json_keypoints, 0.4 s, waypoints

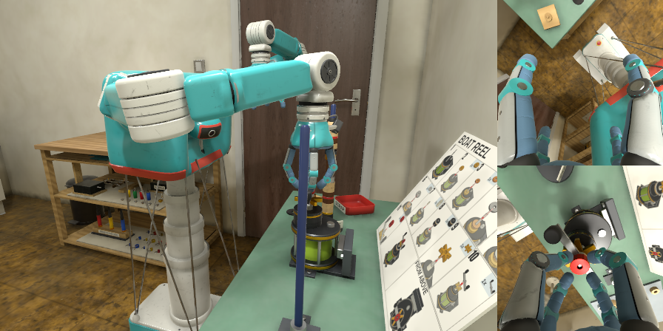R 486 -274 176, -1 -1 -100, 27 -96 1, 29, tips 0 -21 123, 21 0 123, 0 21 123, -21 0 123. L 275 84 307, 0 0 -100, 0 -100 0, 126, tips 0 73 123, 73 0 123, 0 -73 123, -73 0 123. Base. Camera 560 -841 372, -33 91 -27, 94 33 -2
{"right": {"points": [486.9, -273.0, 296.5, 479.5, -250.6, 176.3, 492.9, -297.5, 176.6], "thumb": [0.0, -21.3, 123.4], "index": [21.5, 0.0, 123.5], "middle": [0.0, 20.8, 122.8], "ring": [-21.3, 0.0, 123.1]}, "left": {"points": [275.1, 84.0, 426.9, 274.8, 10.9, 307.0, 274.9, 157.0, 306.9], "thumb": [0.0, 72.7, 123.1], "index": [72.8, 0.0, 123.1], "middle": [0.0, -72.8, 123.1], "ring": [-72.8, 0.0, 123.1]}, "base": [0.0, 0.0, 0.000]}

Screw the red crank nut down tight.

{"right": {"points": [486.6, -273.4, 294.3, 462.7, -265.9, 174.4, 508.8, -282.2, 174.2], "thumb": [0.0, -21.4, 123.4], "index": [21.6, 0.0, 123.4], "middle": [0.0, 21.0, 122.7], "ring": [-21.4, 0.0, 123.0]}, "left": {"points": [275.0, 83.9, 426.9, 274.9, 10.8, 306.9, 274.9, 156.9, 306.9]}}
